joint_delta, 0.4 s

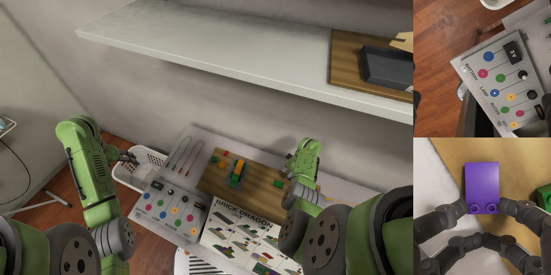R joints 35 16 22 42 151 95 -11, 464 -471 37, -1 0 -100, -60 80 0, 25, tips 18 -19 146, 18 21 146, -18 5 140, -18 -5 140. L joints 23 -33 86 61 116 153 -145, 410 337 283, 0 0 -100, 54 -84 0, 126, tips 18 74 147, 18 -74 147, -18 -74 147, -18 74 147. Torso joints 826. Base. Camera 106 -5 903, 58 -3 -81, -5 -100 0

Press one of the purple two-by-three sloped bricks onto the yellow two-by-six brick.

R455392612593441630446485t500532483i500455473m500475483r500525483 B500500500
